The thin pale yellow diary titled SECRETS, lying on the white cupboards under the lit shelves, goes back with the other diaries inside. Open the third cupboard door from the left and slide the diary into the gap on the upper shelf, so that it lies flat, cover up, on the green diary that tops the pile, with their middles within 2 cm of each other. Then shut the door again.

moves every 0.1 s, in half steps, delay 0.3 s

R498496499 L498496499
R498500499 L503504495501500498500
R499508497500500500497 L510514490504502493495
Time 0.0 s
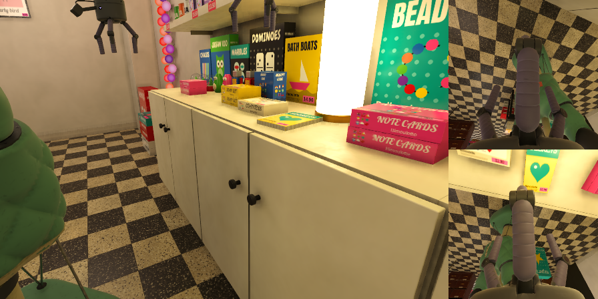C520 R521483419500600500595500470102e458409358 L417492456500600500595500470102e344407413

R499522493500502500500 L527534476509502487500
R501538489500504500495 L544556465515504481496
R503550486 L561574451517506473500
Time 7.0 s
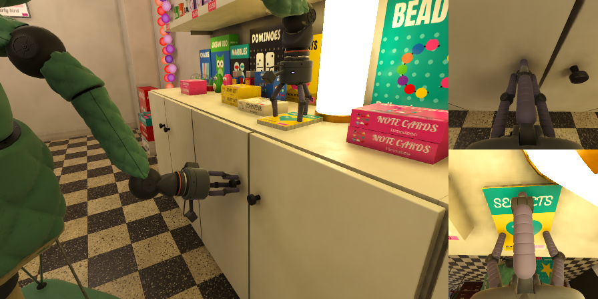C520 R546538419500600500590500457089e481441372 L502583409585527544552452430027e404492385

R496510498
hold
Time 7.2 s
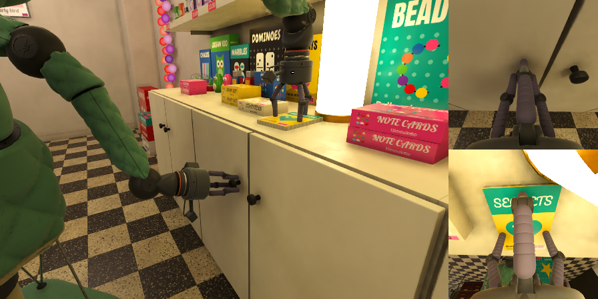C520 R546538419500600500590500457088e481441372 L502583409585527544552452430027e404492385

hold
hold
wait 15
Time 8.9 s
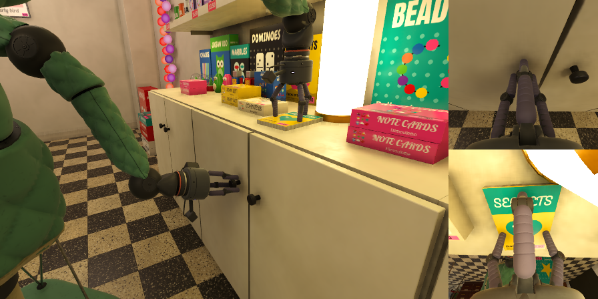C520 R546538419500600500590500457088e481441372 L502583409585528544552452430027e404492385

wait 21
R480508491500502500500 L487502495502504501500
R462508482500504500500 L472502489502508501500
R444508472500508500500 L447502480502516501500
R432508466500508500500 L422502472502524501500
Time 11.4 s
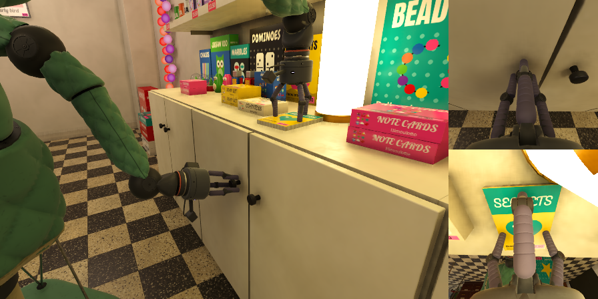C520 R546538419500600500590500457088e481441372 L502583408586528544552452429027e404492385

R430508465500510500500 L401502469502532501500
R430508465499508502500 L386502470502536501500
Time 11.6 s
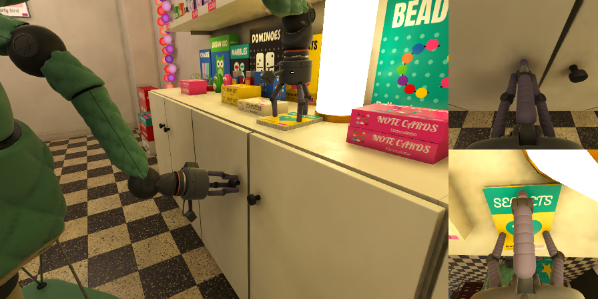C520 R543538418500600500589500455088e479438370 L499583407587527541549452427027e403490387

R430508465499508502500 L377502475500538500500
R430508465499508502500 L372502481500538500500
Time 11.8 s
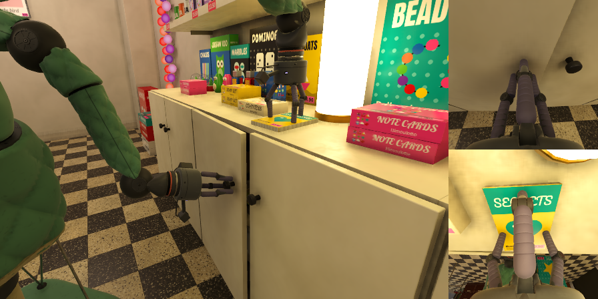C520 R539538416501600500588500453088e477433368 L494583405590527535544452425027e401487391

R430508465499510502500 L370502489500538500500
R434508467500510500500 L369502495500538500500
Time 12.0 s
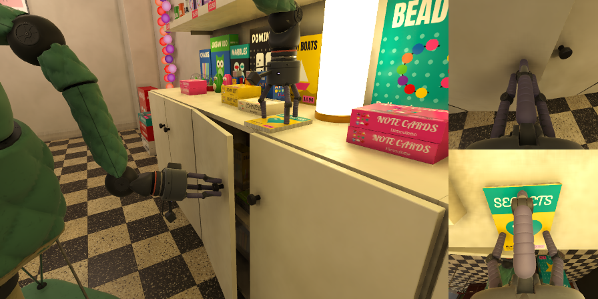C520 R534538413501600500587500451088e475430366 L485583403593527525536452420027e397484398

R444508472 L369502502500538500500
R458508477 L370502509500538500500e395514639
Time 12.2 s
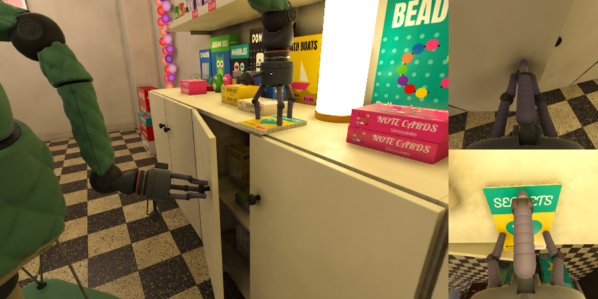C520 R529538411500600500586500449088e473427363 L475583401595527514526452416027e392483407

R472508485499502502500 L371502516500538500500e378512634
L371502524500538500500e367514628
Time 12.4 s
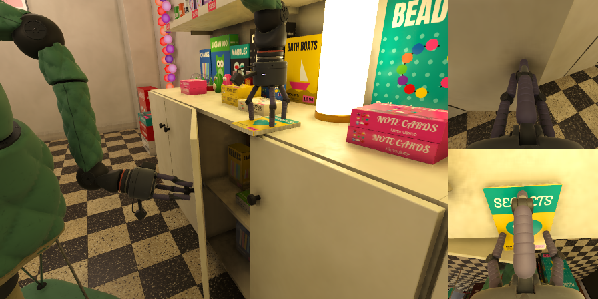C520 R525538408501600500585500447088e471424361 L465583401596527503517452414027e385483417

L374502532500538500500
L375502537500538500500
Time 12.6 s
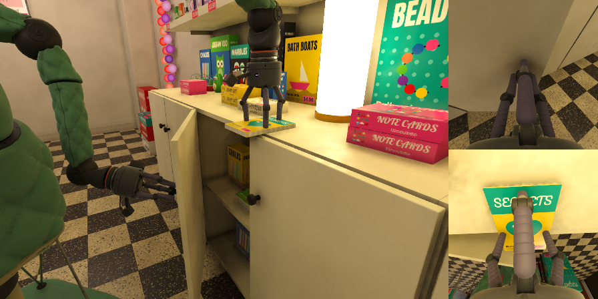C520 R522538407501600500584500446088e470423360 L455583402596527492507452413027e376484428

L378502545500540500500
L381502552500540500500
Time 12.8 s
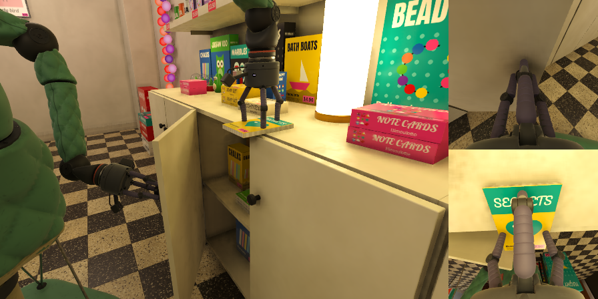C520 R522538407500600500584500446088e470423360 L442583404594527479494452412027e364484438

L385502558502540501500
L388502564502540501500
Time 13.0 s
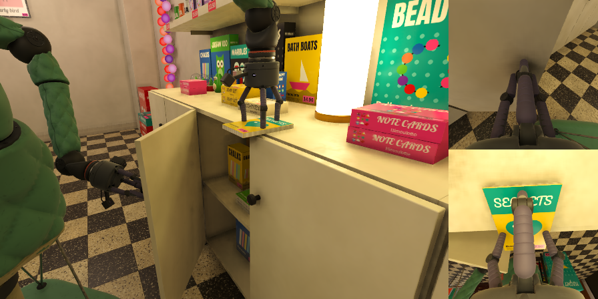C520 R522538407500600500584500446088e470423360 L433583408591527468484452414027e353485446

L391502571502540501500
L395502577502540501500
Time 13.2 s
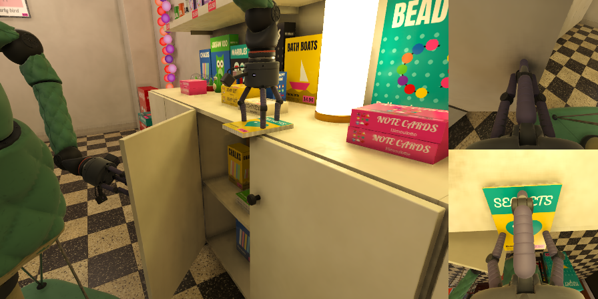C520 R522538407500600500584500446088e470423360 L423583412587527458474452416027e344485451

L401502583499540502500
L406504586501540503500
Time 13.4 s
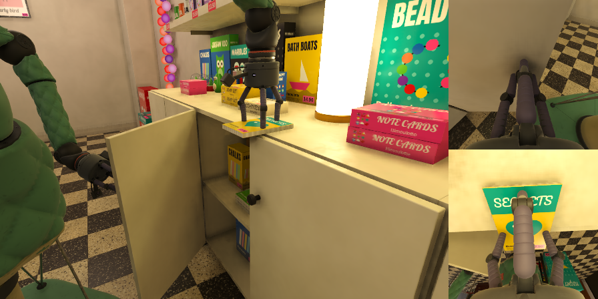C520 R522538407500600500584500446088e470423360 L415583417582527449465452419027e336485455

L416504584501538503500
L429504577501534503500
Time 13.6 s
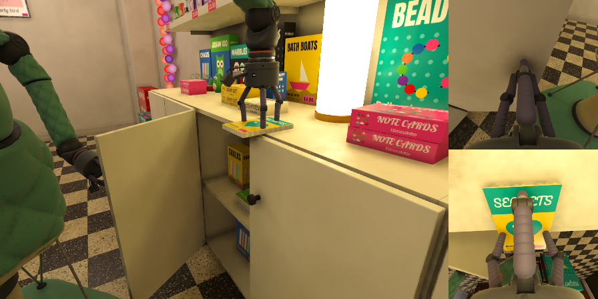C520 R521538407500600500584500446088e470423360 L407583424575527440456452424027e331485457

L447504560501526503500
L462504541501518503500
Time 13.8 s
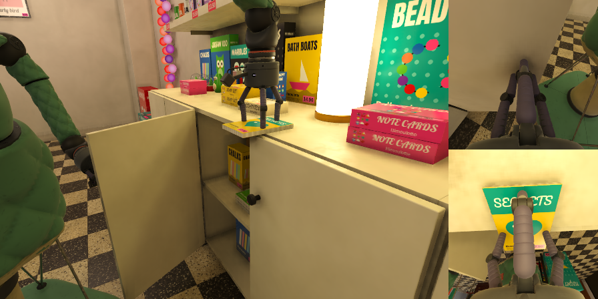C520 R521538407500600500584500446088e470423360 L401583429570527434450452428027e328486458

L477504522
hold
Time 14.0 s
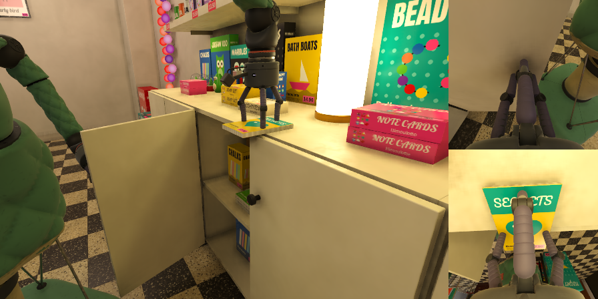C520 R521538407500600500584500446088e470423360 L395583437562527426442452434027e327488459

hold
hold
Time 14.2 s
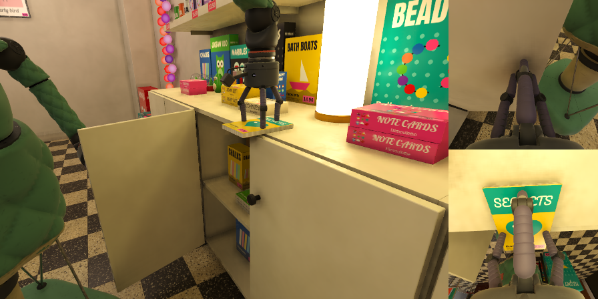C520 R521538407500600500584500446088e470423360 L393583439560527424440452436027e327489459

hold
R493496496
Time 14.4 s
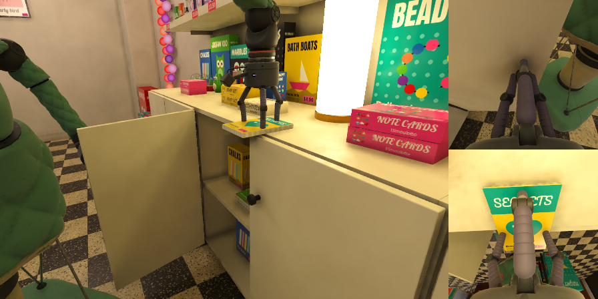C520 R521538407500600500584500446088e470423360 L393583440559527424440452436027e327489459

R490484497500500500497
R483470493503500495500
R478458490508500486495
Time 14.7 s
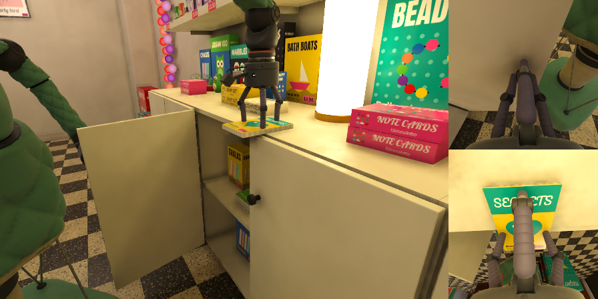C520 R521538406500600500584500446088e470423360 L393583440559527424440452436027e327489459

R469460486519500478500
R460472481528498477500
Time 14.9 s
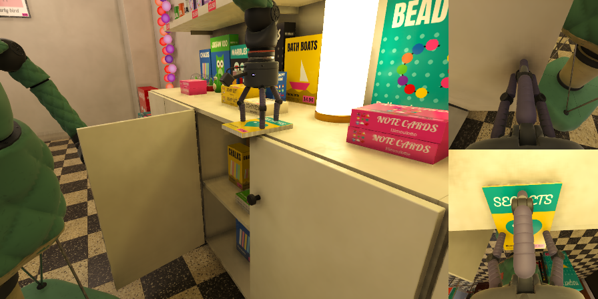C520 R520537406500600500584500446088e469422360 L393583440559527424440452436027e327489459

R454482480538496475496
R451486481544494478492
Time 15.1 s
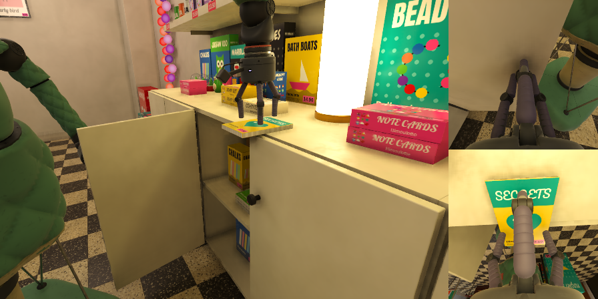C520 R519533405506600504584497445083e465417356 L393583440559527424440452436027e327489459

R455488482540494476500
R458488484536494476500
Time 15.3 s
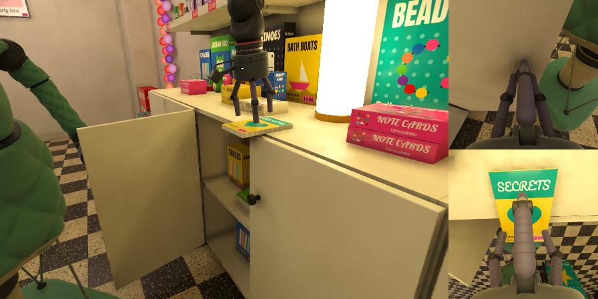C520 R515532404512598513584497446078e460413351 L393583440559527424440452436027e327489459

R464490483527496476497
R471490482519498478500e464490474
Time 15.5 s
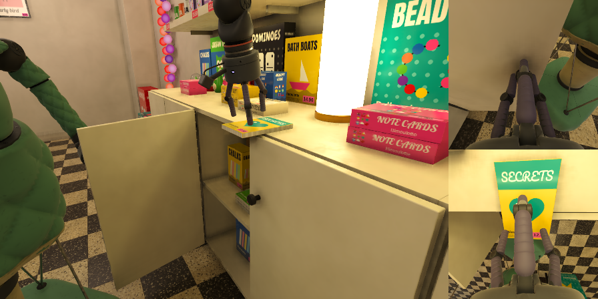C520 R511531402520594528585498447075e456410346 L393583440559527424440452436027e327489459

R477490483511500479500e453504477
R481492485509502480500e440518477
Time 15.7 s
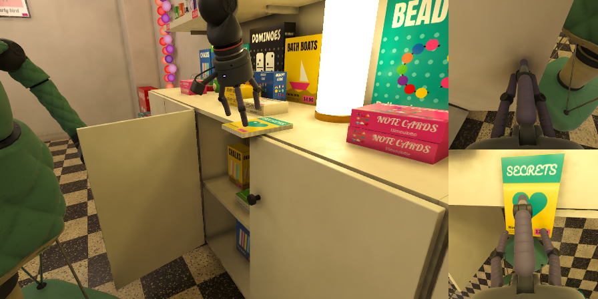C520 R508531402524591534586497448072e453408343 L393583440559527424440452436027e327489459

R480494487506502481500e423534474
R480496487506502481497e414544474
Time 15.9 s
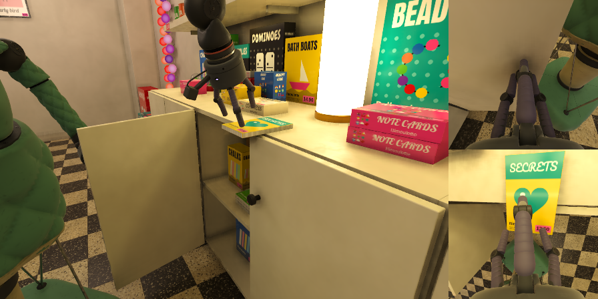C520 R506530400530587538585493448072e449407341 L393583440559527424440452436027e327489459

R482498488506502481500
R479500489506502481500
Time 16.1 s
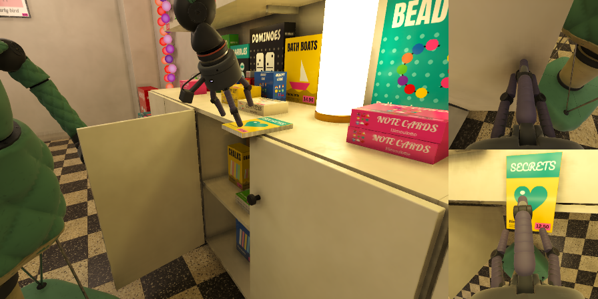C520 R505530399534586539584490447072e444409339 L393583440559527424440452436027e327489459

R479502489506502481500
R481500490507502479500e398574474
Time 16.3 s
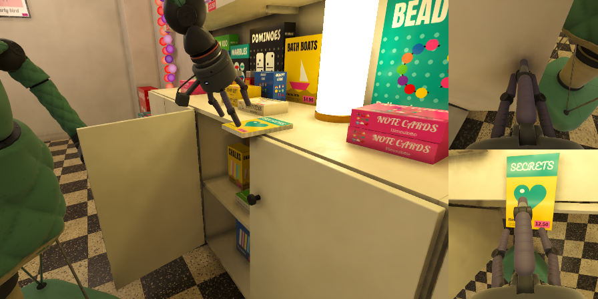C520 R504529399539583540583486447069e436413337 L393583440559527424440452436027e327489459

R485500490507502483500e413568480
R490500493e441548487
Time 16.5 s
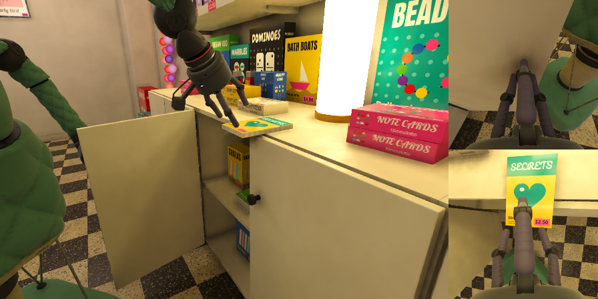C520 R502530398545579541582482446069e429417335 L393583440559527424440452436027e327489459

R496500495503500495500
hold
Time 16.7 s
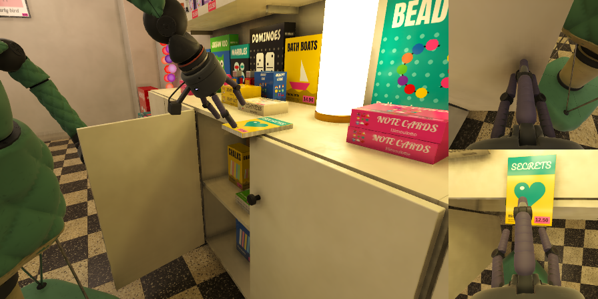C520 R501530397548577542581479445069e421423333 L393583440559527424440452436027e327489459

R498498499
R498498499500500500497e496508500
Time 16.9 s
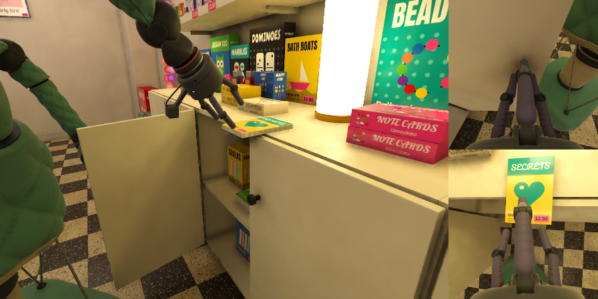C520 R501530397550575543580478445069e418426332 L393583440559527424440452436027e327489459

R496500495499502497497e496506498
R494500494502502492500e497500501
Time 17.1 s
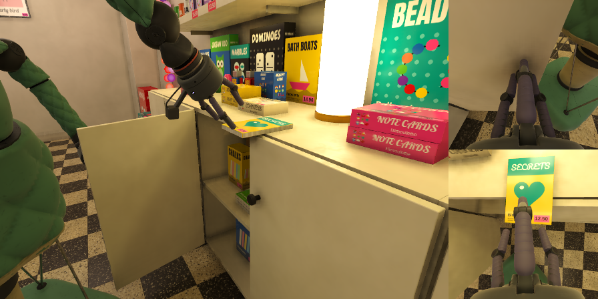C520 R501530397550575543580478445069e417426332 L393583440559527424440452436027e327489459

R491500495505502487500
R488502496507502483497
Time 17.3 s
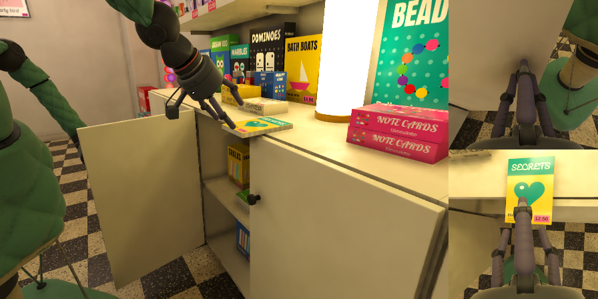C520 R501530397550575543580478445069e417427332 L393583440559527424440452436027e327489459

R489502494508502481500
R489502492507504479500e494506499
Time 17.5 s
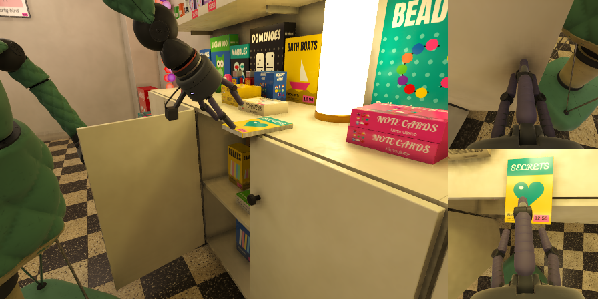C520 R500531396554573543579475444066e416427332 L393583440559527424440452436027e327489459

R487508491506506472500e507506504
R485514490507512463500e527506512
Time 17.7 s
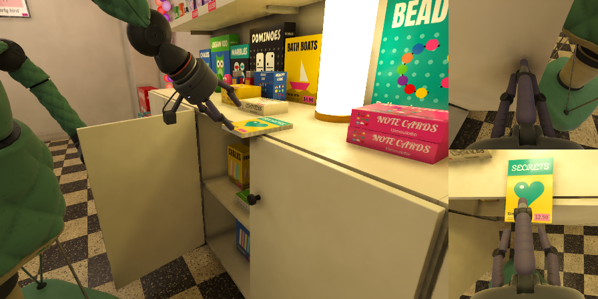C520 R499531396557570544578473443066e415427331 L393583440559527424440452436027e327489459

R486522488508516456500e552514526
R489524487510518456500e576522541
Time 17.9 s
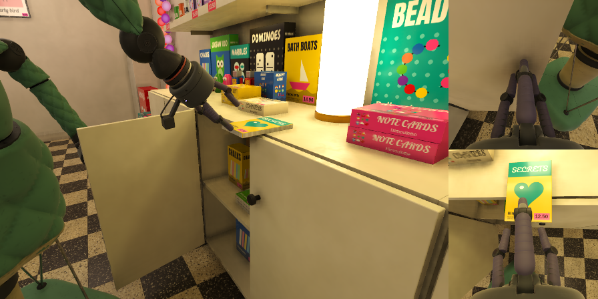C520 R498532396563563545574468441066e415427331 L393583440559527424440452436027e327489459

R489526487513514455500e594536553
R490524490518508455500e606552560
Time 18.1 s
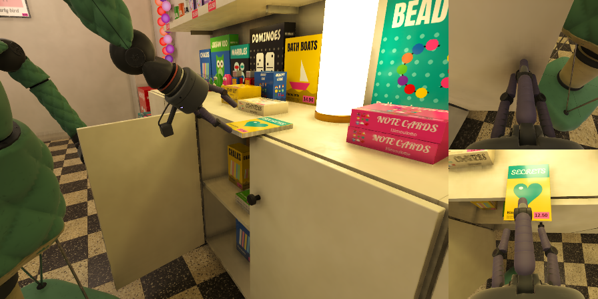C520 R497533395570557544569462438066e418428333 L393583440559527424440452436027e327489459

R489524492519504456500e613572564
R488522493523500458500e610586557
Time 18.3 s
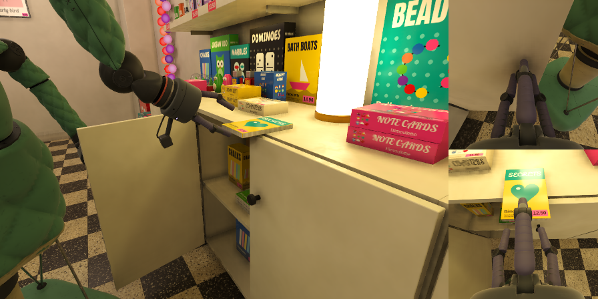C520 R497535394578546542561456434066e425430336 L393583440559527424440452436027e327489459

R487518495519500465500e589580546
R489514494514500474500e564570532
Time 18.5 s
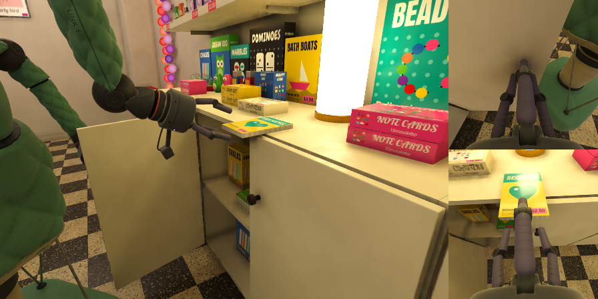C520 R496538394584535542555452431066e433434341 L393583440559527424440452436027e327489459

Re541542520
hold
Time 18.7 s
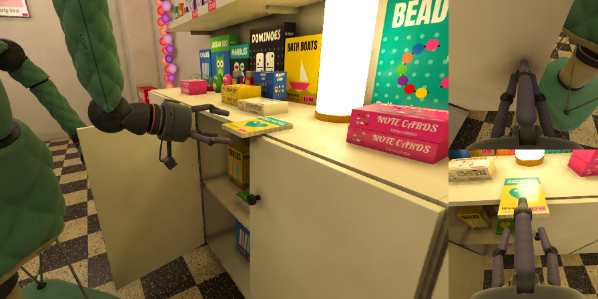C520 R495540393587523544550451428066e442441345 L393583440559527424440452436027e327489459

hold
hold
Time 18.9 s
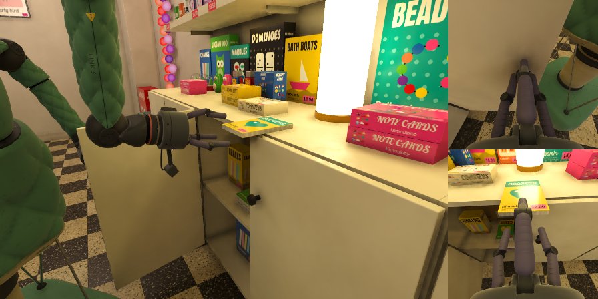C520 R495541393588517544547450427066e445445347 L393583440559527424440452436027e327489459

hold
R504498502503500495500
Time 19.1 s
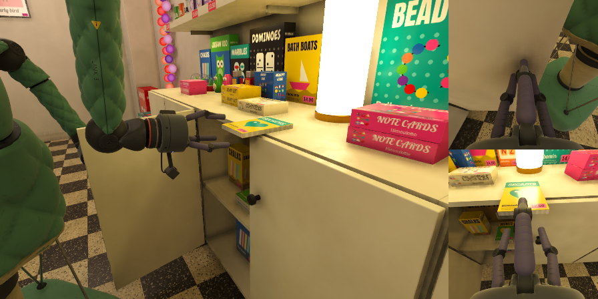C520 R495541393588516545546450427066e447446348 L393583440559527424440452436027e327489459

R511498506505500491500e515526510
R521500511509500484500e531544519
R532500517511500479500e546552525
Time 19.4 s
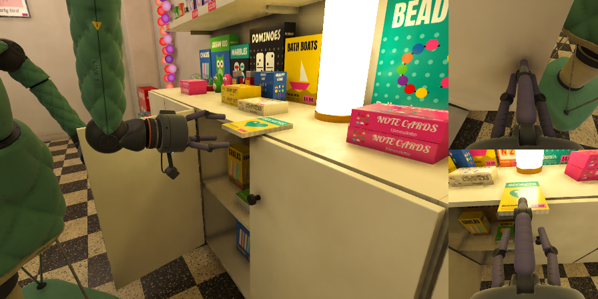C520 R495541393588516545546450427066e447446348 L393583440559527424440452436027e327489459

R539502521510500481500e551552528
R541502520509500484500e546546525
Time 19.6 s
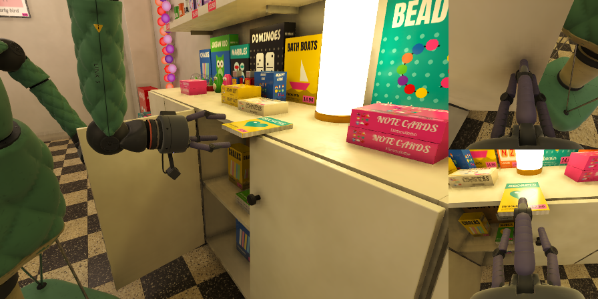C520 R496541393588513545545450426066e448449349 L393583440559527424440452436027e327489459

R536500517e535526519
R527498512e526516514
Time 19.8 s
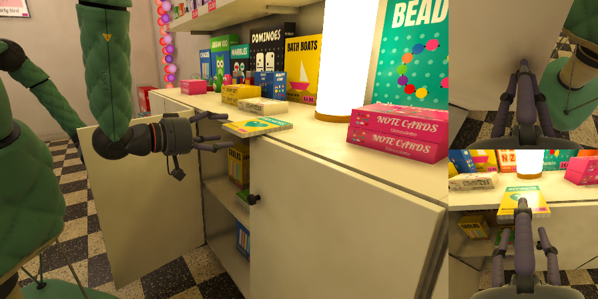C520 R499541395589506545542450424066e453453351 L393583440559527424440452436027e327489459

R514498508e519506510
hold
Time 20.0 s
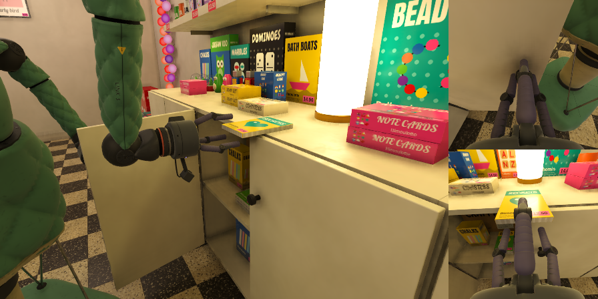C520 R503542397589501545539450423066e456456352 L393583440559527424440452436027e327489459

hold
R498496499500500500460
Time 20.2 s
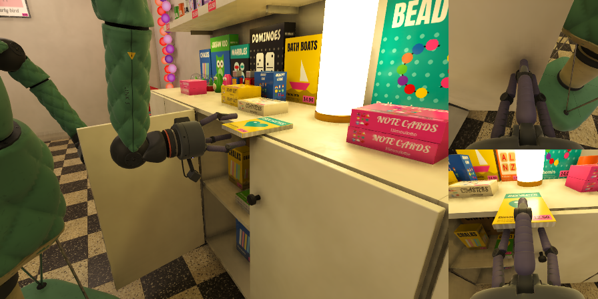C520 R505542398589500545539450423066e458456353 L393583440559527424440452436027e327489459

R498496499500500500460
R498496499500500500460
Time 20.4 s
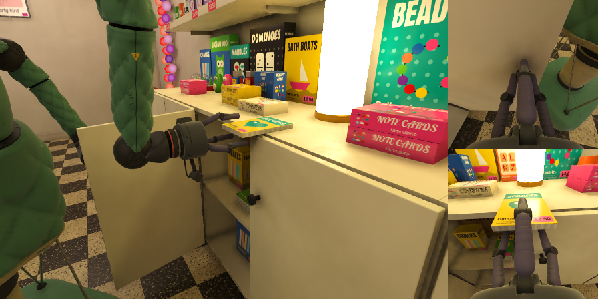C520 R505542398589500545539450423066e458456354 L393583440559527424440452436027e327489459

hold
R498496499500500500460
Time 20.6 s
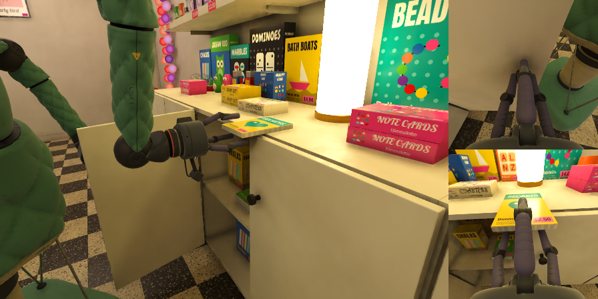C520 R505542398589500545539450423066e458456354 L393583440559527424440452436027e327489459

R498498499500500500460
R498498499500500500474
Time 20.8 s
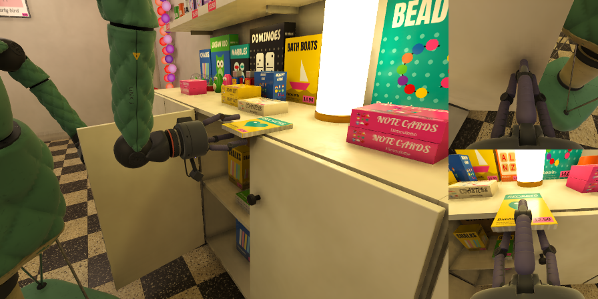C520 R505542398589500545539450423044e458456354 L393583440559527424440452436027e327489459

hold
R498496499
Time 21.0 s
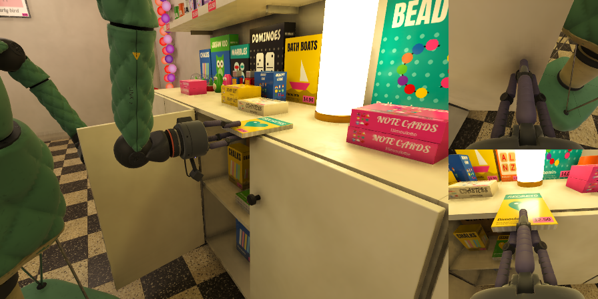C520 R505542398589500545539450423026e458456354 L393583440559527424440452436027e327489459

hold
hold
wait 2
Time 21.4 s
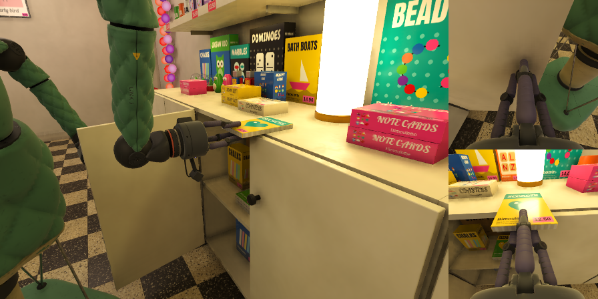C520 R505542398589500545539450423026e458456354 L393583440559527424440452436027e327489459

hold
hold
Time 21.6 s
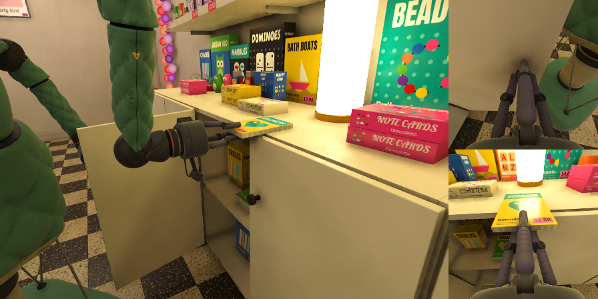C520 R505542398589500545539450423020e458456354 L393583440559527424440452436027e327489459

R498498499500500500500
hold
